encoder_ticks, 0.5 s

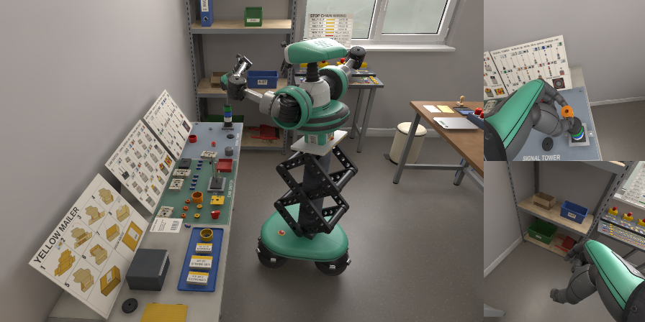R joints 36 107 -12 123 77 -69 92, 480 -401 321, 30 24 -92, 62 -78 0, 43, tips 15 7 124, 15 86 125, 6 44 74, -10 40 66, -21 39 60. L joints 107 9 -89 73 55 -92 121, 646 -23 273, 30 -25 -92, -62 -78 2, 10, tips 15 -28 124, 15 -63 125, 7 -44 66, -10 -41 59, -22 -41 53. Torso joints 218. Base. Camera -600 1348 942, 53 -65 -55, -78 -63 -1
2458,3270,1906,3445,2921,1265,3097,43,15,7,124,15,86,125,6,44,74,-10,40,66,-21,39,60,3266,2145,1040,2874,2673,996,3428,10,15,-28,124,15,-63,125,7,-44,66,-10,-41,59,-22,-41,53,218,0,0,2048

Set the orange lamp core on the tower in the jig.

2458,3270,1905,3445,2920,1266,3097,42,15,7,124,15,86,125,6,44,73,-10,40,66,-22,39,60,3196,2152,993,2896,2624,1046,3486,0,15,-34,123,16,-57,124,7,-44,66,-10,-41,59,-21,-41,53,219,0,0,2048
